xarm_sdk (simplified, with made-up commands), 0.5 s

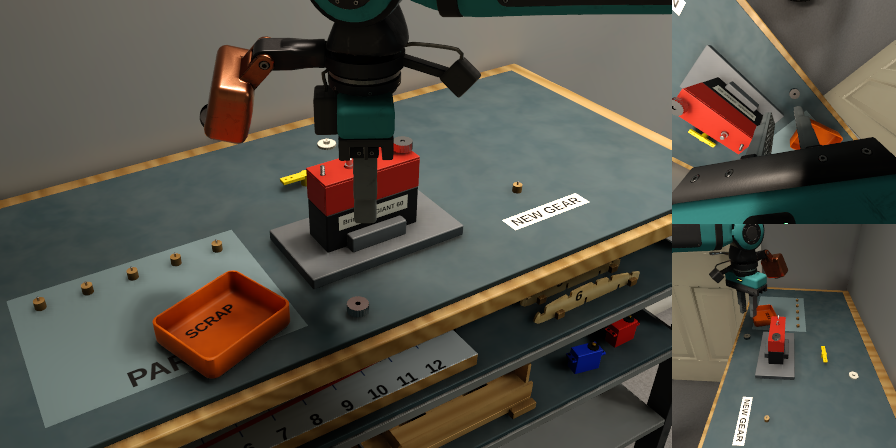R 541 461 133, -1 0 -100, -89 46 1, 29. Camera 6 755 520, 74 -36 -56, -45 -89 -2
arm.set_servo_cartesian([540.9, 461.1, 132.9, 179.7, -0.1, -117.5])
arm.set_gripper_position(222)

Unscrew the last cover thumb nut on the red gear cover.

arm.set_servo_cartesian([572.0, 427.9, 146.8, 180.3, 0.2, -190.9])
